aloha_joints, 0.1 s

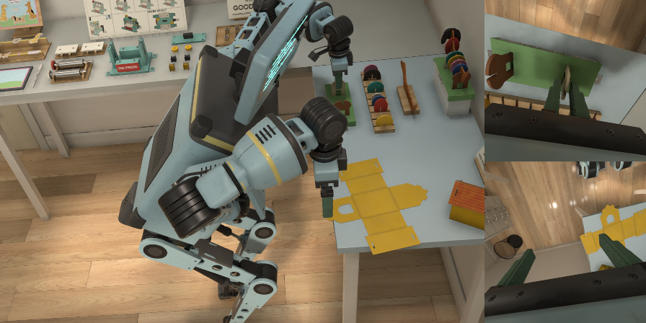R joints 49 136 20 108 -34 102 -153, 328 -354 327, 0 0 -100, 0 100 0, 110. L joints 146 72 -98 123 -79 96 -128, 429 340 72, 1 0 -100, -1 100 0, 16. Torso joints 261. Base. Camera 271 -1170 1268, -10 70 -71, 99 2 -12
[2.551, 1.252, -1.703, 2.138, -1.371, 1.681, -2.239, 0.14, 0.856, 2.378, 0.357, 1.878, -0.599, 1.787, -2.662, 1.00, 0.261, 0.000, 0.000, 0.000]

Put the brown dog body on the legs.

[2.559, 1.249, -1.694, 2.133, -1.360, 1.693, -2.238, 0.14, 0.857, 2.378, 0.357, 1.878, -0.600, 1.787, -2.662, 1.00, 0.261, 0.000, 0.000, 0.000]
